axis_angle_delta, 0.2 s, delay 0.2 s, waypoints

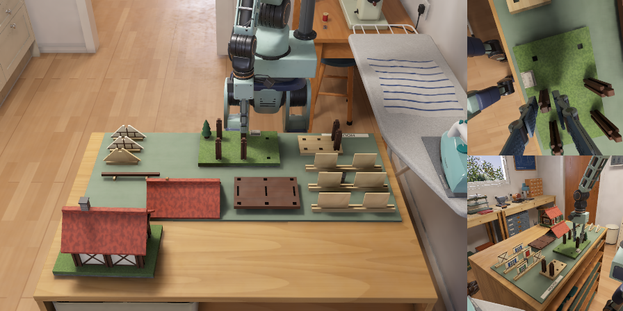R 356 -92 93, 2 2 -100, 100 2 2, 31. Base. Camera 1638 -92 1069, -75 -2 -66, -2 100 0

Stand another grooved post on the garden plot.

position: 0.0 0.1 4.3; rotation: -0.90 -0.44 -0.05 0.1
base: 0.0 0.0 0.0
